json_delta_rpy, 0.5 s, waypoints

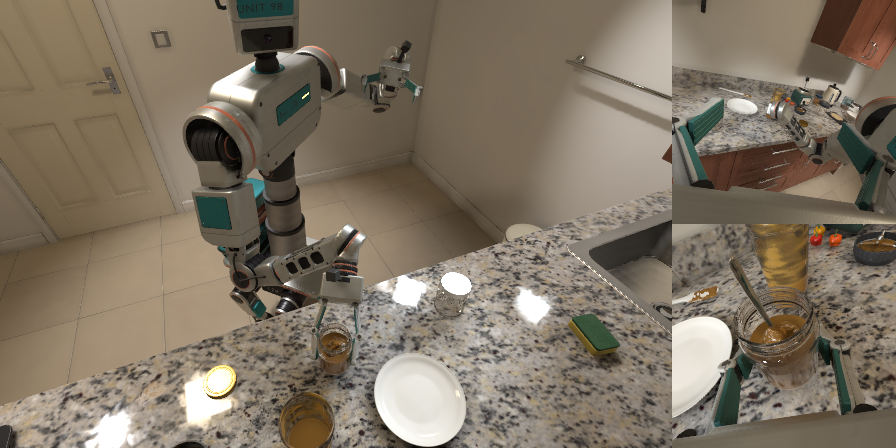R 497 -557 68, 22 -83 -51, -97 -26 0, 75. L 392 96 409, 20 -98 -7, -97 -21 14, 144. Camera 663 -922 821, -30 68 -67, 92 40 0

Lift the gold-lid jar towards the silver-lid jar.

{"right": {"position": {"x": 32.3, "y": 77.6, "z": 34.8}, "rotation": {"roll": -0.3, "pitch": -0.2, "yaw": 16.9}, "grip": 0.45}, "left": {"position": {"x": 31.7, "y": -42.1, "z": -26.8}, "rotation": {"roll": 5.2, "pitch": 3.3, "yaw": 3.4}, "grip": 0.79}}
